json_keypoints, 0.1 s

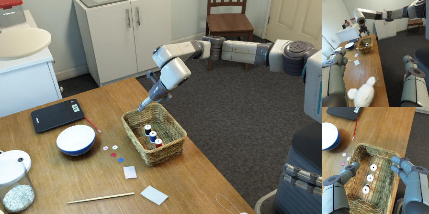R 627 -477 169, 21 -56 -80, -94 -35 0, 73, tips 0 -46 146, 12 44 147, -12 45 147. L 491 117 310, 0 -96 -26, -95 8 -29, 126, tips 0 75 145, 12 -74 147, -12 -74 147. Camera 985 351 847, -35 -71 -61, -88 47 -4
{"right": {"points": [601.7, -410.6, 265.6, 670.3, -461.2, 169.1, 582.8, -493.5, 168.9], "thumb": [0.0, -45.8, 145.5], "index": [11.5, 44.3, 147.0], "middle": [-11.5, 44.9, 146.8]}, "left": {"points": [491.4, 232.9, 341.7, 421.4, 123.2, 288.7, 560.6, 111.1, 331.5], "thumb": [0.0, 75.2, 145.4], "index": [11.5, -74.1, 146.5], "middle": [-11.5, -74.1, 146.5]}}

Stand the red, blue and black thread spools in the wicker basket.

{"right": {"points": [596.3, -427.1, 289.6, 666.2, -479.6, 194.8, 577.5, -512.3, 194.7], "thumb": [0.0, -46.3, 145.4], "index": [11.5, 45.1, 146.9], "middle": [-11.5, 45.8, 146.7]}, "left": {"points": [491.5, 232.8, 341.6, 421.6, 123.0, 288.6, 560.8, 111.0, 331.5]}}
